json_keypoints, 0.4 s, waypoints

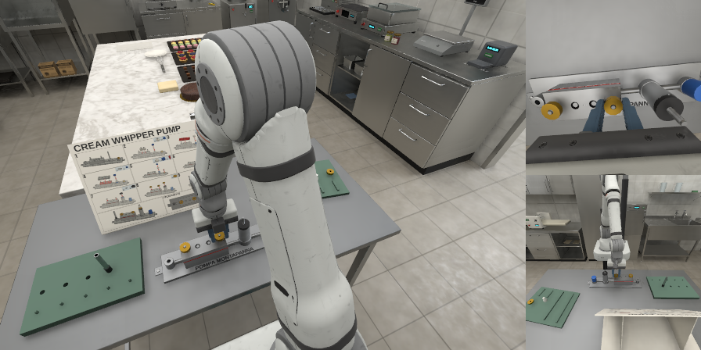R 437 82 79, 0 0 -100, -1 -100 0, 29. Base. Camera 1 120 715, 68 -27 -68, -37 -93 0
{"arm": {"points": [436.5, 81.9, 199.4, 437.1, 106.5, 79.4, 436.6, 57.9, 79.3]}, "base": [0.0, 0.0, 0.000]}

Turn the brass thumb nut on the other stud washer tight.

{"arm": {"points": [436.2, 81.1, 200.2, 441.8, 102.0, 80.2, 431.4, 60.6, 80.1]}}
